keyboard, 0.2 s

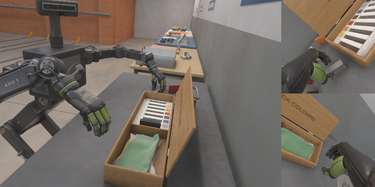R -113 347 513, 15 99 -6, 93 -16 -33, 37, tips 15 21 124, 21 73 126, 4 73 125, -13 73 122, -28 75 110. L 148 478 1215, 1 100 0, -84 1 55, 32, tips 15 -24 124, 24 -71 125, 6 -71 125, -10 -40 66, -22 -39 59. Base. Camera 1357, 3 39 92, 100 -7 0

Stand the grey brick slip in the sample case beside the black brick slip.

R> x1 L> f11 x1 index 0 2 0 middle 0 1 0
